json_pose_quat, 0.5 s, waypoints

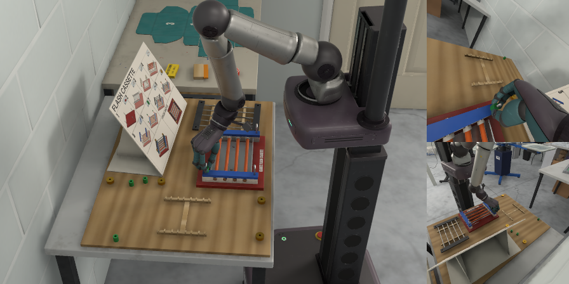R 397 -6 81, 5 3 -100, 82 58 5, 6, tips 14 37 124, 24 58 125, 6 57 124, -10 43 56, -22 41 51. Base. Camera 482 1424 1345, -6 -77 -63, -100 9 -1
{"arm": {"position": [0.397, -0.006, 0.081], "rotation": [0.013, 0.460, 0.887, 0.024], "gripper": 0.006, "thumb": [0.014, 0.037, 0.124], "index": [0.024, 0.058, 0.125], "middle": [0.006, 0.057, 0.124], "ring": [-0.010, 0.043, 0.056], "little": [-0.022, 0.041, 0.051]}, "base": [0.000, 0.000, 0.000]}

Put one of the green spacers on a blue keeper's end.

{"arm": {"position": [0.397, -0.006, 0.077], "gripper": 0.000, "thumb": [0.018, 0.053, 0.119], "index": [0.021, 0.047, 0.121], "middle": [0.006, 0.052, 0.122], "ring": [-0.011, 0.043, 0.055], "little": [-0.021, 0.040, 0.052]}}
